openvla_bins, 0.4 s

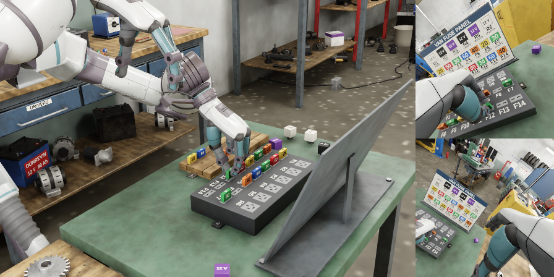R -112 -120 881, 5 91 42, 81 21 -55, 119, tips 21 -14 152, 30 130 154, 6 130 155. L 55 72 1145, 7 92 38, -86 -14 50, 0, tips 21 -49 152, 25 -70 154, 8 -56 80. Base. Camera 620, -5 -91 -42

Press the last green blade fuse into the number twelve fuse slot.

128 128 128 128 128 128 255 128 128 128 128 128 128 128 128 128 129 136 131 128 128 128 0 127 128 128 128 128 128 128 128 128 128 128 128
